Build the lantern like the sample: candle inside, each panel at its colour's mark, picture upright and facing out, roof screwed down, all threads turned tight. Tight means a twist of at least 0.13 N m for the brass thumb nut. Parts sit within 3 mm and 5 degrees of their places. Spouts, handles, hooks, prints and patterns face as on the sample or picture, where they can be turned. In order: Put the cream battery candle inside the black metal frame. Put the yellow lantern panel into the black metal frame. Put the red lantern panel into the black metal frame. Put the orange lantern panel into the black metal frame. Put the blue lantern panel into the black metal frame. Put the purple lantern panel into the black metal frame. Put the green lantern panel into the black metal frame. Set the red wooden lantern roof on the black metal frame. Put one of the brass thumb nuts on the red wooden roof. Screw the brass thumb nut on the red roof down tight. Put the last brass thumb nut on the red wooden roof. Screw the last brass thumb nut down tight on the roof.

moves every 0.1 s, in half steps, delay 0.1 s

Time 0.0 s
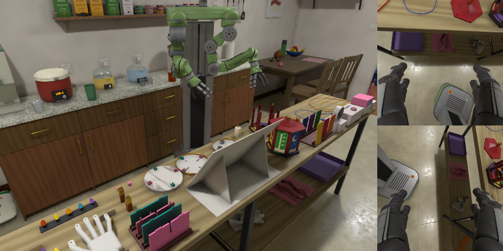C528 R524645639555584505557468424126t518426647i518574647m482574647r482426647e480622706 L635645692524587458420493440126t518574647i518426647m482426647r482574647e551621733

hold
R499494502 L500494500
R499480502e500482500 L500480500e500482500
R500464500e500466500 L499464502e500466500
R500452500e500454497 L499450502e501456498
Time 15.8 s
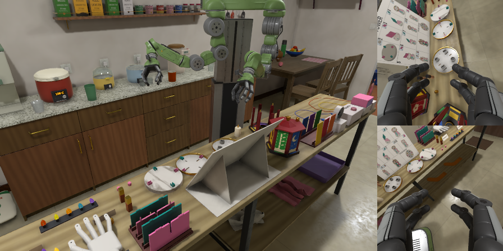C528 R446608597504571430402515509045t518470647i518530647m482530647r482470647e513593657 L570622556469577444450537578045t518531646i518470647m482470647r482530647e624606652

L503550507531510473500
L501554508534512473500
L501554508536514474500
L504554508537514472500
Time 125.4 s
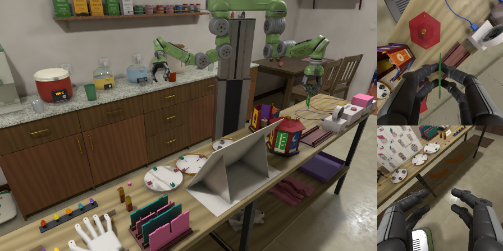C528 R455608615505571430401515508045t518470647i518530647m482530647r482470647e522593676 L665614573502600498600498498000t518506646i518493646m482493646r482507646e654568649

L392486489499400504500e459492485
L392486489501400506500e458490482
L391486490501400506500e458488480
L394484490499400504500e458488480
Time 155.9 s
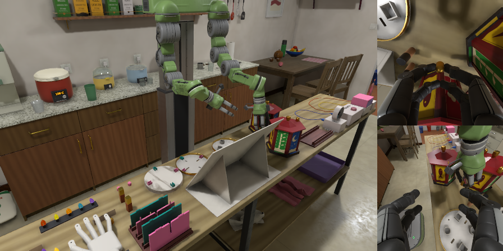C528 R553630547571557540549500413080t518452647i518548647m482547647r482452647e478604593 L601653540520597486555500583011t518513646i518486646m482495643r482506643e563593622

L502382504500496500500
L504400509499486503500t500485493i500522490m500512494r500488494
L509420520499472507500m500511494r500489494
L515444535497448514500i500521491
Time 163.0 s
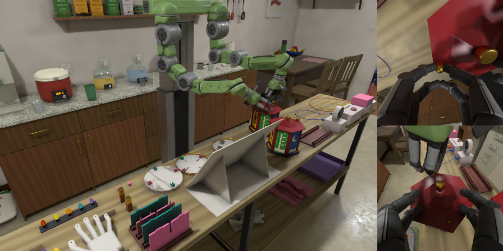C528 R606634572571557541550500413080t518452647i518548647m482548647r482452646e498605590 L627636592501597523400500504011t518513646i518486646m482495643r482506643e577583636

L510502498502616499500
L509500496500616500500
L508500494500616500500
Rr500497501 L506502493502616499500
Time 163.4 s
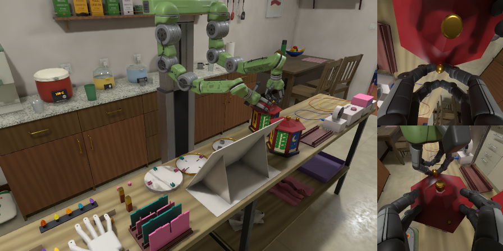C528 R606634572572557541550500413080t518452647i518548647m482548647r482453646e498605590 L630636591519597514437501577011t518513646i518486646m482495643r482506643e572595640

L504500490502614499500
L502500488502616499500
L500500489500616500500
Rm500502500 L497500488500616500500
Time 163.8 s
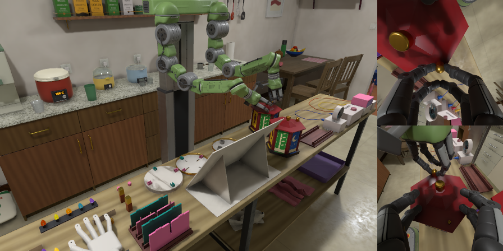C528 R606634572571557541550500413080t518452647i518548647m482549647r482452647e498605590 L631636588524597496514500599011t518513646i518486646m482495643r482506643e569603645

L495500489500614500500
Rr500498500 L492500491500616500500
L490500491499614498500
L489500494499614498500
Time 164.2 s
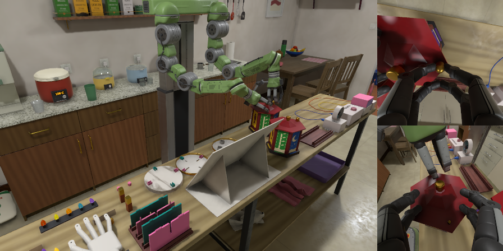C528 R606634572571557541550500413080t518452647i518548647m482549647r482452647e498605589 L630636586515597481577501564011t518513646i518486646m482495643r482506643e570605647

Rm500501500 L487500495502616499500
L486500497502616499500
L487500499500614500500
L488500503500614500500
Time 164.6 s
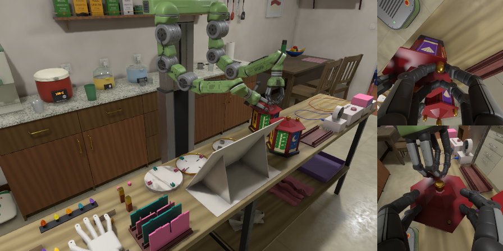C528 R606634572571557541550500413080t518452647i518548647m482548646r482452647e498605589 L627636585497597476599500486011t518513646i518486646m482495643r482506643e575604647

Rr500498500 L487500505500614500500t500484493i500524489m500513493r500487493e527466482
Re500502500 L489500509500614500500
L491500510500610500500
L493500509500592500500
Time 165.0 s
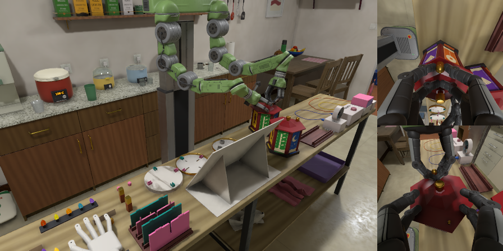C528 R606634572571557541550500413080t518452647i518548647m482548646r482451647e498605590 L624636586479597488549500413011t518513646i518486646m482495643r482506643e581597642

Rr500499500 L494500507500568500500
L495500504500536500500t500485493i500523490m500512494r500488494
hold
Rm500500501 L498500501
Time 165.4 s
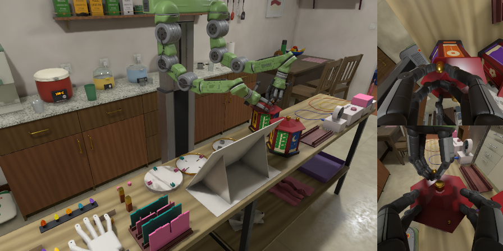C528 R606634572571557541550500413080t518452647i518548647m482549646r482452647e498605590 L623636587476597496519500402011t519513646i518486646m482495643r482506643e582593640

Rr500499500
L498500501499500498500t500489495i500517493m500509496r500491496
L498500501501500493500t500496499i500506498m500503499r500497499
Rr500499500 L496500502503498486500t500501500i500499500m500499500r500501500e486506502
L496498500502492488500t500501500i500499500m500499500r500501500
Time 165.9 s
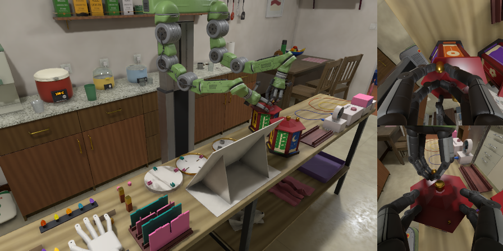C528 R606634572572557541550500413080t518452647i518548647m482549647r482452646e498605590 L623636588479598496520500402012t519513647i518485646m482494643r482507643e580594640

L497498499500486496500t500501500i500498500m500498500r500502500
Rm500499500 L500498496500466500500t500502500i500498500m500498500r500502500
L502498495500442500500t500505500i500495500m500493501r500506501
Rm500499499 L503498492500416500500t500505500i500495500m500490502r500509502
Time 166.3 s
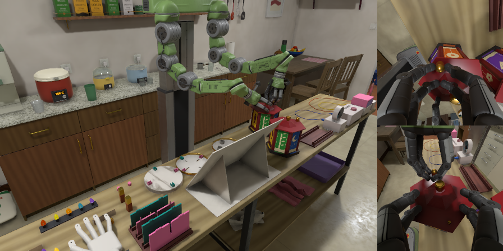C528 R606634572572557541550500413080t518452647i518548647m482549647r482452646e498604590 L623636587484598494532500405017t519516647i518483647m482492644r482509643e579594641

L505498491500398500500i500497500m500490502r500509502
Rr500500501 L508496492500392500500m500493502r500507502
Rr500501500 L510498493500390500500m500496501r500505501
L511498495500388500500m500497501r500503501
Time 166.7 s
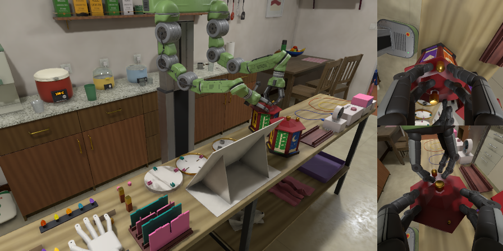C528 R606634572571557541550500413080t518452647i518548647m482548646r482451646e498604590 L625635585492599485590500456026t519520647i518479647m482481646r482519646e575595645

L513500499500388500500
Rm500499501 L512500502500390500500
Rr500501501 L510500504500390500500
L509498507500390500500
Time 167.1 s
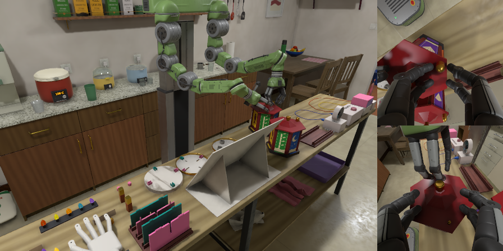C528 R606634572571557541550500413080t518452647i518548647m482549646r482451646e498604590 L629635585506599484594500535026t519521647i518479647m482479647r482521646e572594647

L510498509500390500500
L509500511500388500500
L505500513500388500500
Rr500502501 L502500514500388500500
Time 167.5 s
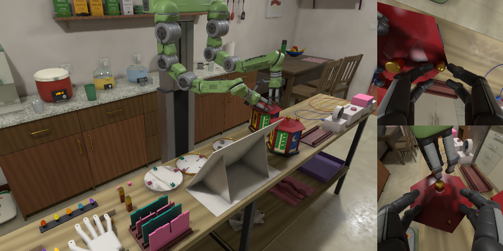C528 R606634572571557541550500413080t518452647i518548647m482548647r482451647e498604590 L631635586515599491549500587026t519521647i518479647m482479647r482521646e570592646

L500498515500388500500
L495498515500388500500
Rm500498500r500502500 L493500514500388500500
L492500512500388500500
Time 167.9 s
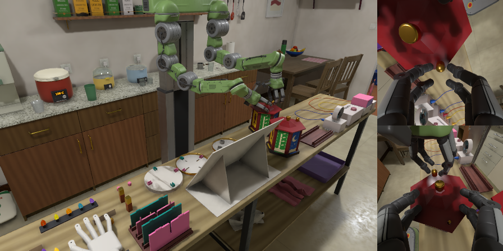C528 R606634572571557541550500413080t518452647i518548647m482548647r482452647e498604590 L631635590516599505470500595026t519521647i518479647m482479647r482521646e571586644

L491498510500390500500
Re500504500 L489498509500390500500e517470484
Re500506500 L486498508500388500500e518480486
L484500504500388500500e519488488
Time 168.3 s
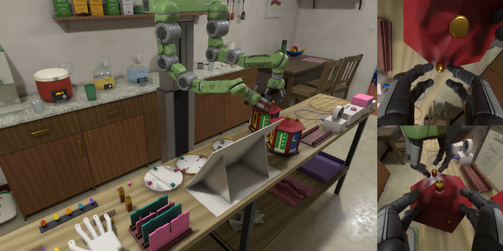C528 R606634572571557541550500413080t518452647i518548647m482548647r482451647e498605590 L629635592507599515411500545026t519521647i518479647m482479647r482521646e574579641

L486500502500388500500e518494490
L484498498500388500500e517496493
Rr500503500e500504500 L485498495500392500500e514494496
L490498496500410500500e511496500
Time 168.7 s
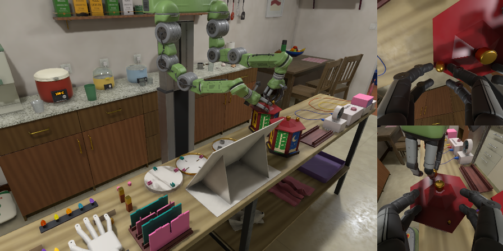C528 R606634572571557541550500413080t518452647i518548647m482548647r482451647e498605590 L626635592494599516406500466026t519521647i518479647m482479647r482521646e577578639

L492500497500432500500
L495500498500462500500
hold
Rm500497501r500503500
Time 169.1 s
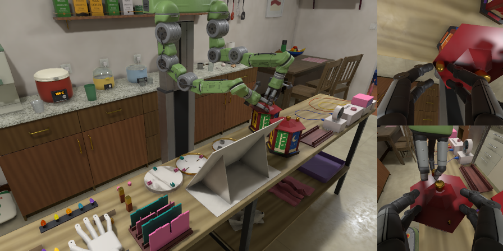C528 R606634572571557541550500413080t518452647i518548647m482549646r482452646e498605590 L624636591487598511434500425026t519521647i518479647m482479647r482521646e578576639

L500498500
Lt500497500i500503500m500503500r500498500
Lt500494500i500505500m500505500r500495500
Rm500497500 Li500505500m500505500
